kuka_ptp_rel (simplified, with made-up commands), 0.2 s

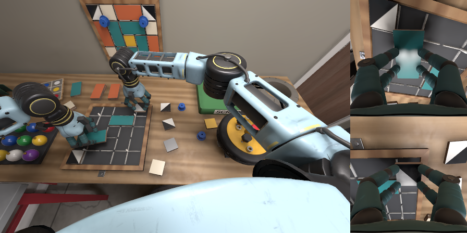R joints 87 -2 -94 60 -91 85 -13, 513 55 67, 0 0 -100, -26 -96 0, 32, tips 19 -24 131, 19 24 131, -19 24 131, -19 -24 131. L joints 85 70 -91 123 85 -86 -129, 397 261 76, 0 1 -100, 100 -4 0, 32, tips 19 24 131, 19 -24 131, -19 -25 131, -19 23 131. Torso joints 695. Base. Head -14 57. Camera 122 -15 532, 52 -13 -84, -25 -97 0

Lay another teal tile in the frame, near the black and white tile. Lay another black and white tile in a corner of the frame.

R: PTP_REL {A1 0.01, A2 -0.06, A3 0.00, A4 -0.04, A5 -0.01, A6 0.02, A7 0.02}
R: GRIP(17.3)
L: PTP_REL {A1 -0.79, A2 -0.61, A3 -0.07, A4 1.20, A5 -0.83, A6 0.34, A7 -2.78}
L: GRIP(17.0)
